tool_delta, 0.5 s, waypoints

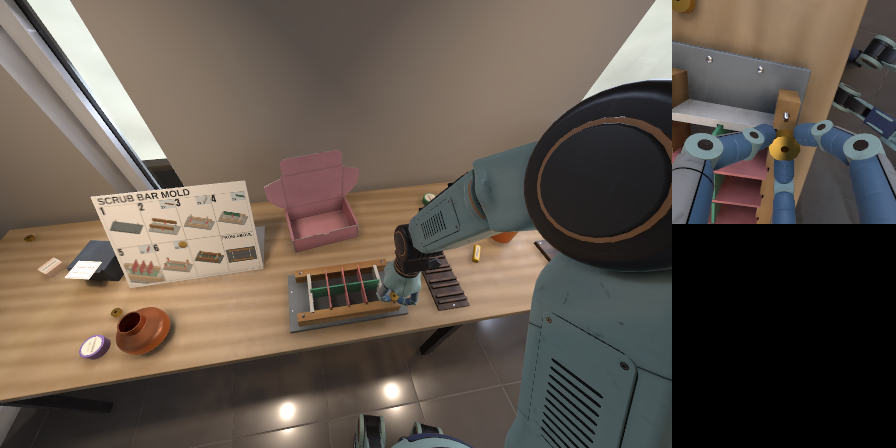R 160 644 287, 0 100 0, -17 0 -99, 19, tips 0 -17 146, 15 9 146, -16 9 146. Base. Head 8 50. Camera 746, 0 77 64, 100 0 0

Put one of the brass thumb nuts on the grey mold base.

R503499505500501496485t500509496i489495495m512492494 B500500500
